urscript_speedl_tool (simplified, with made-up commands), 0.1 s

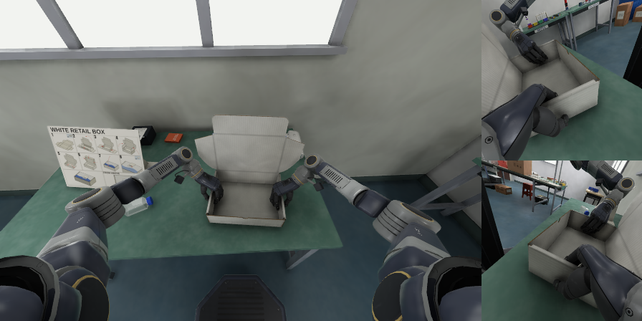R 167 658 319, -9 92 -38, -99 -11 -3, 5, tips 15 32 124, 21 52 125, 4 52 124, -13 49 122, -28 50 109. L -132 659 349, -2 94 -33, -100 1 10, 6, tips 17 -41 121, 21 -62 125, 4 -62 125, -12 -65 121, -29 -66 110. Base. Head 0 48. Camera 1453, 0 74 67, 100 0 0

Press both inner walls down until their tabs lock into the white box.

right: speedl(in_tool([0.000, 0.000, 0.000, 0.00, 0.00, 0.00]), a=5)
right: rq_move(255)
right: set_thumb([0.000, 0.000, 0.000])
right: set_index([0.000, 0.000, 0.000])
right: set_middle([0.000, 0.000, 0.000])
right: set_ring([0.000, 0.000, 0.000])
right: set_little([0.000, 0.000, 0.000])
left: speedl(in_tool([-0.005, 0.005, 0.011, -0.04, 0.00, -0.05]), a=5)
left: rq_move(230)
left: set_thumb([0.000, 0.000, 0.000])
left: set_index([0.000, 0.000, 0.000])
left: set_middle([0.000, 0.000, 0.000])
left: set_ring([0.000, 0.000, 0.000])
left: set_little([0.000, 0.000, 0.000])
set_base([0.000, 0.000, 0.00])
set_head([0.00, 0.00])
